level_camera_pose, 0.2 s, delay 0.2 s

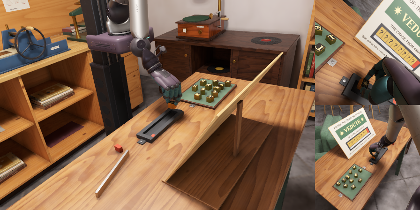R 15 460 855, 0 100 0, 81 1 -59, 10, tips 15 30 124, 15 65 125, 7 45 62, -10 43 56, -22 41 51. Base. Camera 528, -4 48 87, 100 9 0
R504615464500600500581501441010t500500500i500500500m500500500r500500500l500500500 B500500500

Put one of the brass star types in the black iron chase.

R504622464500600500581500441000t501514496i502486496
